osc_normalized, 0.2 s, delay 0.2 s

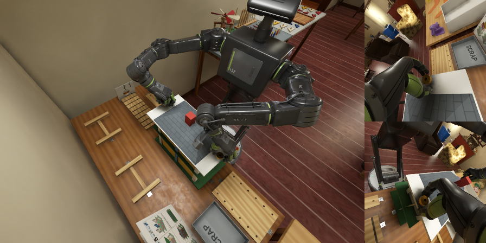R 475 -189 303, 0 2 -100, -57 82 1, 38, tips 15 20 124, 24 73 125, 7 73 125, -10 41 65, -21 39 59. L 508 187 301, 0 -1 -100, 27 -96 1, 37, tips 15 -21 124, 24 -72 126, 7 -73 125, -10 -41 66, -22 -39 60. Base. Camera 833 248 939, -43 -38 -82, -69 72 4

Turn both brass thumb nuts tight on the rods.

[-0.001, 0.003, 0.001, 0.007, -0.002, 0.319, 0.21, 0.000, 0.000, 0.000, 0.000, 0.000, 0.000, 0.000, 0.000, 0.000, 0.000, 0.000, 0.000, 0.000, 0.000, 0.000, 0.000, 0.002, 0.000, 0.000, 0.000, 0.000, 0.24, 0.000, 0.000, 0.000, 0.000, 0.000, 0.000, 0.000, 0.000, 0.000, 0.000, 0.000, 0.000, 0.000, 0.000, 0.000, 0.000, 0.000, 0.000]
